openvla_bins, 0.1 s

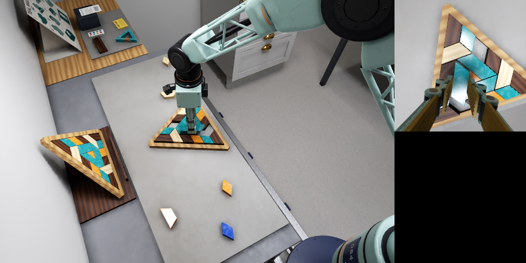R -21 -27 1055, 2 59 81, 2 -81 59, 32. Base. Camera 926, -1 -58 -81

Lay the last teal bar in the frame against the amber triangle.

128 128 128 128 128 129 32 128 128 128
